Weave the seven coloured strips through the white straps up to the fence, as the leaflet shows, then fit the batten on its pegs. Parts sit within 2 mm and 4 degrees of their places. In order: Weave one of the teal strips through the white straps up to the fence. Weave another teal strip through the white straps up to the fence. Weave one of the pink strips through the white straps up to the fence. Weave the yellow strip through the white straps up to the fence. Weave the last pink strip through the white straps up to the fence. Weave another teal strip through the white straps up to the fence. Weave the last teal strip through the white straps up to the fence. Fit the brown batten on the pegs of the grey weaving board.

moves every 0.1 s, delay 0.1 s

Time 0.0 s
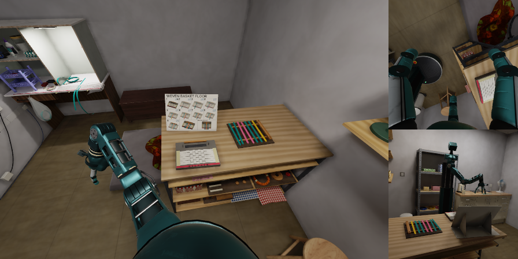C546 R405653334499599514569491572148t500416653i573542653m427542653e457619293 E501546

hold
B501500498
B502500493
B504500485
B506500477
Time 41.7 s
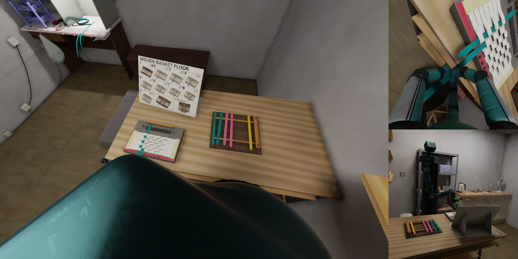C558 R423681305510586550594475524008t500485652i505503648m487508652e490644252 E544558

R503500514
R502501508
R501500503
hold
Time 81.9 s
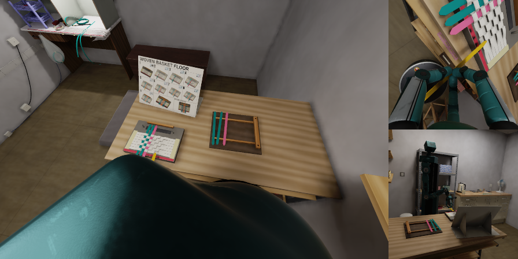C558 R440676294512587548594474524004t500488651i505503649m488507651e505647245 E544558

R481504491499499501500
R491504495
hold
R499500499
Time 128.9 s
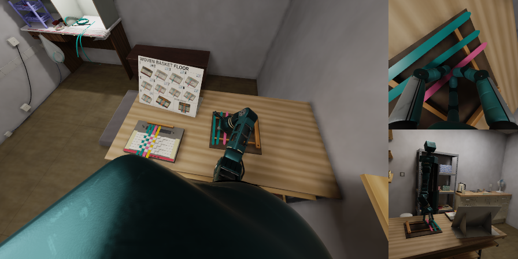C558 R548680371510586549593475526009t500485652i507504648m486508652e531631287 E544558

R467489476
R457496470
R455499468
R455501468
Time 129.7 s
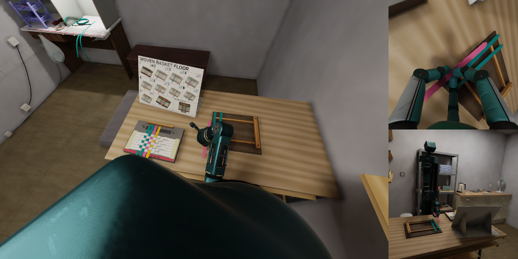C558 R515676347510587549593475526009t500485652i507504648m487508652e514644265 E544558

R455500468
R455501468
R455501469
R456501468
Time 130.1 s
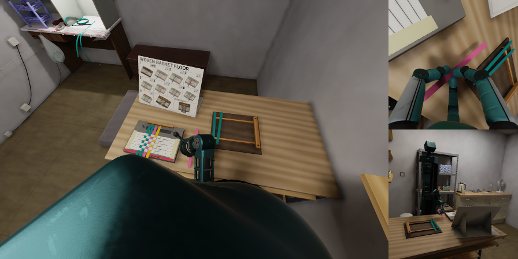C558 R496676333510587549593475526009t500485652i507504648m487508652e509647251 E544558

R456500468
R455500468500501501500
R455500468
R455500468
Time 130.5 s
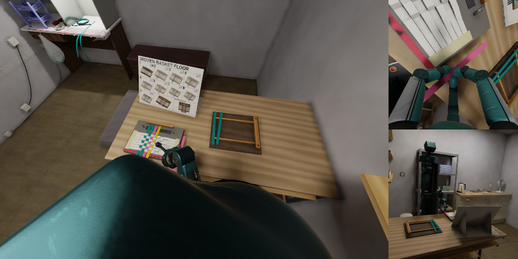C558 R478676319510587549594475525009t500485652i507504648m487508652e510647240 E544558

R455500468
R456500468
R456500468
R455500468
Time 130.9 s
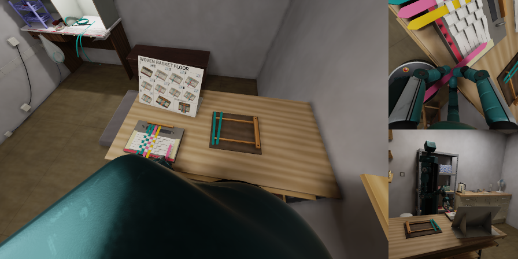C558 R459676305510587549594475525009t500485652i507504648m487508652e513647239 E544558

R455500468
R456500469
R460501471
R472503479500500500500
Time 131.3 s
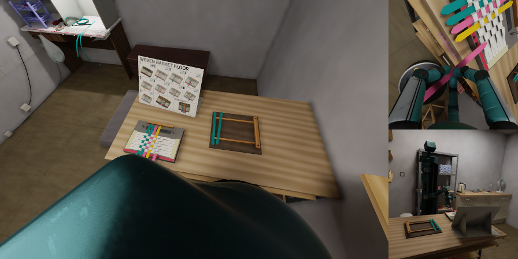C558 R441676292510587549594475525009t500485652i507504648m487508652e508647243 E544558

R484504488
R492503494
R497502498
hold
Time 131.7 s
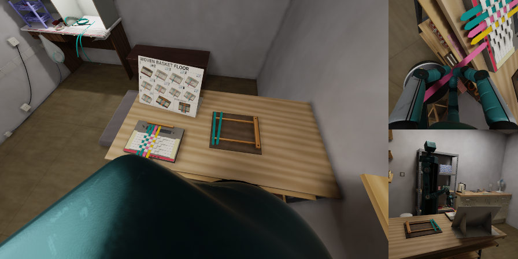C558 R434677287510587549594475525009t500485652i507504648m487508652e503647245 E544558

R500500500
Rm506495497
Rm506495497
R500500500m506495497
Rm506495497
Rm506495497
Rm506495497
R500501501m506495497
R502503505m506495497
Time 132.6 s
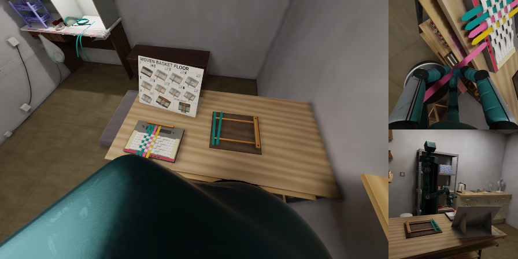C558 R434677287510587549594475525009t500485652i507504648m487508652e503647245 E544558

R503505510499501500500m506495497
R504506513m506495497
R503505514m506495497
R503503514m506495497
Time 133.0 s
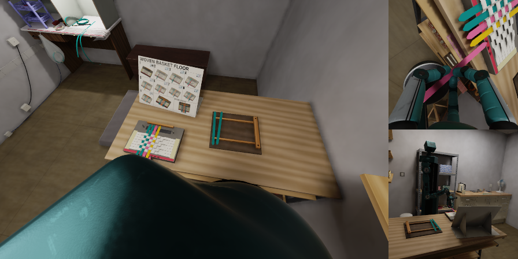C558 R435679291510587548594475524009t500485652i507504648m487508652e503647245 E544558

R503502515m506495497
R504501516501500500500m506495497
R504501517m506495497
R504501517501500500500m506495497
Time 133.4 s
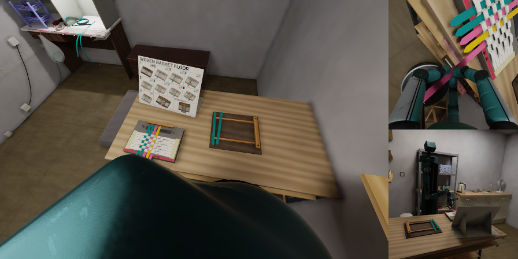C558 R436680297510587548594475524009t500485652i507504648m487508652e503647246 E544558

R503501517m506495496
R503501516501500500500m506495496
R503500514m505495497
R503500509m505495497
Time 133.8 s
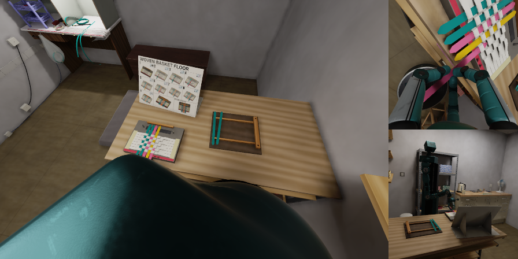C558 R437681304510586549594475524009t500485652i507504648m487508652e502646248 E544558

Rm505495497
Rm505495497
Rm505495497
Rt500504498m504496498
Rt500501499m501499499
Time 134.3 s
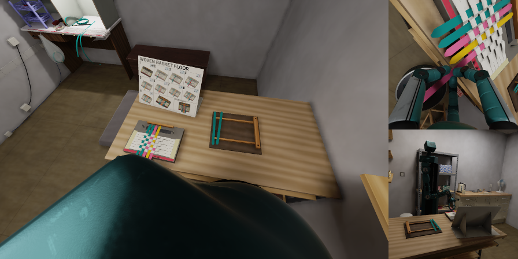C558 R438681306510586550594475524009t500485652i507504648m487508652e501646248 E544558

Rt500499500m499500500
Rt500499500i501501500
Rt500498500i502501500m499501500
Rt500498500i503502500m498501500
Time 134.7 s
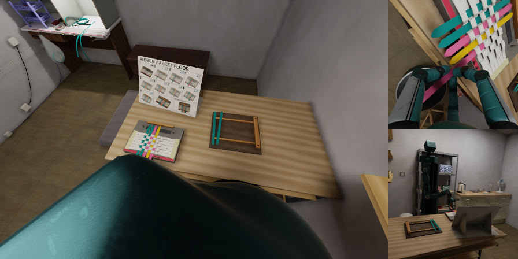C558 R438681306510586550594475524012t500483652i507504648m485509652e501646248 E544558

Rt500496500i504503501m496502500
Ri506503501
Rt500497500i507504502
Ri507504502
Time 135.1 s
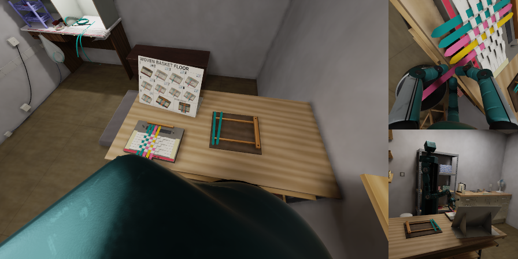C558 R438681306510586550594475524021t500479652i512507649m482511652e501646248 E544558

R499500499i505503502m499501500
R498500492i504502502
R496501482
R494502471
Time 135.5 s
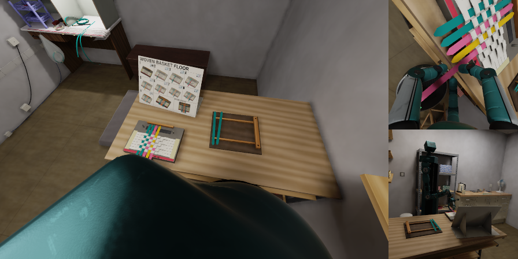C558 R438681304510586550594475524027t500478652i519511652m481511652e502646248 E544558

R492502463t500502501i499499501m501499501
R491502461501500499500t500502500i497498499m503498499
R492502464t500501500i499499500m501499500
R494502473t500502499i498499499m502499499
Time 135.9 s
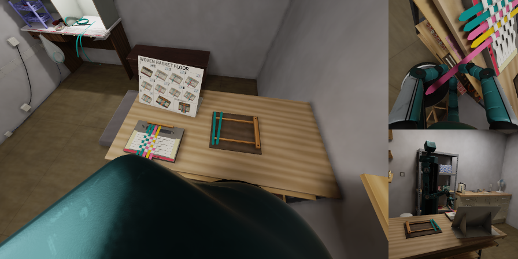C558 R434682289511586551594474524024t500479652i517510652m482510652e504647245 E544558

R496501483t500505498i494497498m506497498
R498501491t500501500i499500500m501500500
R499500496t500502500i496498499m503498499
Rt500498501i503502501m498501501
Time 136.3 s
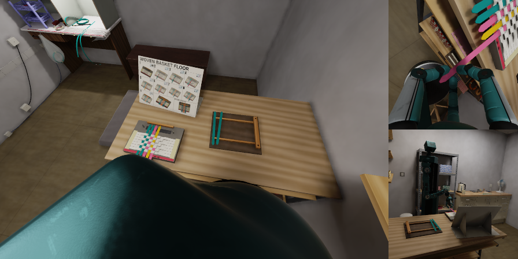C558 R433682283511586550594474524018t500482651i515508651m485509651e504647244 E544558

Rm498501501
R500500500t500498501
Ri501501501
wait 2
R500502499
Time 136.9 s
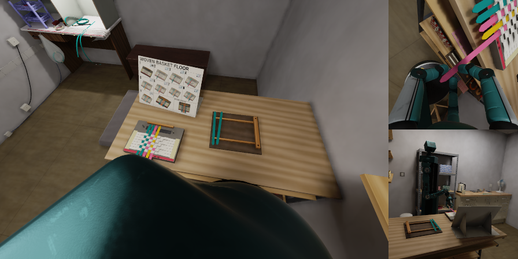C558 R433682282511586550594474524023t500480653i517510652m483510652e504647244 E544558

R500503499t500503500i498499500m501499501
Rt500505500i496498500m503498501
Rt500505500i496498500m504498500
Rt500503499i497498499m504498498
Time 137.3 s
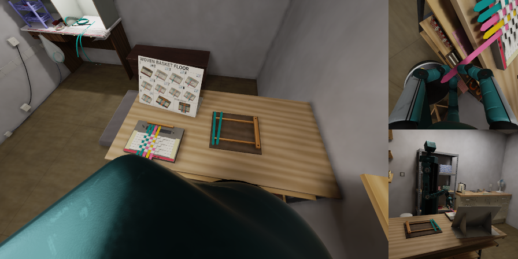C558 R433683282511586550594474524018t500484653i515509653m485509653e505647244 E544558

Ri498499499
Rt500503499i497498499m504498499
Ri498499499
R500496502500499500500m504498499
R502493506
